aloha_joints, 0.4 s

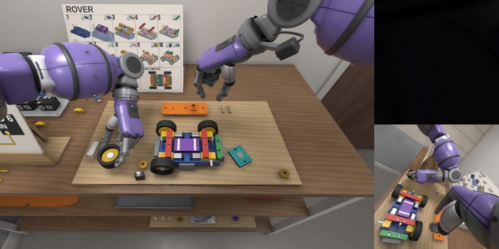R joints 125 45 -91 104 106 -57 -20, 503 -58 979, 0 0 -100, 26 97 0, 13, tips 15 27 124, 15 66 125, 7 44 75, -10 40 66. L joints 115 28 -109 70 130 -111 -78, 401 191 875, -50 51 -70, 71 70 0, 34, tips 15 -14 125, 15 -81 126, 7 -44 65, -10 -41 57. Torso joints 380. Base. Head 0 50. Camera 179 0 1254, 64 0 -77, 0 -100 0
[2.006, 0.496, -1.898, 1.228, 2.272, -1.930, -1.354, 0.35, 0.015, -0.014, 0.125, 0.015, -0.081, 0.126, 0.007, -0.044, 0.065, -0.010, -0.041, 0.057, 2.183, 0.786, -1.581, 1.808, 1.846, -0.991, -0.344, 0.13, 0.015, 0.027, 0.124, 0.015, 0.066, 0.125, 0.007, 0.044, 0.075, -0.010, 0.040, 0.066, 0.380, 0.000, 0.000, 0.000, 0.001, 0.874]

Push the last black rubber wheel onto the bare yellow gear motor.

[2.012, 0.512, -1.897, 1.261, 2.274, -1.919, -1.338, 0.20, 0.018, -0.049, 0.115, 0.019, -0.046, 0.117, 0.007, -0.045, 0.063, -0.010, -0.043, 0.056, 2.191, 0.795, -1.582, 1.832, 1.838, -0.988, -0.327, 0.13, 0.015, 0.027, 0.125, 0.015, 0.067, 0.125, 0.007, 0.044, 0.075, -0.010, 0.040, 0.067, 0.380, -0.016, 0.001, -0.002, 0.001, 0.873]
